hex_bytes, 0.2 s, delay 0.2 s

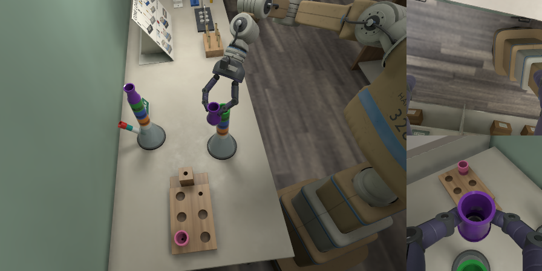R 8 562 434, -37 63 -68, -88 0 48, 21, tips 0 -18 145, 0 20 146. L 377 360 -281, 0 100 0, -34 0 94, 126, tips 0 75 146, 0 -74 147. Base. Camera 888, -4 85 52, 100 5 0

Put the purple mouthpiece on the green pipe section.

7707FC76F800800800F25800800800800800800800800800800800800000800800800800800800800800800
